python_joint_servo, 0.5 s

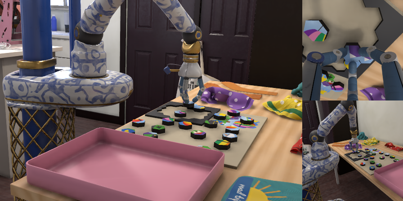R joints -137 -47 -124 117 -56 47 -28, 468 11 56, 1 1 -100, 26 97 1, 27, tips 0 -21 145, 19 11 146, -18 11 146. Torso joints 535. Base. Camera 565 -1330 382, -18 95 -24, 98 19 3
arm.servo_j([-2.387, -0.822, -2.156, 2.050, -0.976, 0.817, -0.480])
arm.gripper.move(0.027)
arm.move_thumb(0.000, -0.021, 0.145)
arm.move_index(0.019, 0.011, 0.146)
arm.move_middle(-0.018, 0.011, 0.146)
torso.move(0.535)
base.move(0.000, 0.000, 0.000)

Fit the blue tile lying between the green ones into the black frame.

arm.servo_j([-2.410, -0.849, -2.188, 2.051, -1.014, 0.793, -0.454])
arm.gripper.move(0.012)
arm.move_thumb(0.000, -0.005, 0.138)
arm.move_index(-0.002, -0.001, 0.134)
arm.move_middle(0.002, -0.001, 0.134)
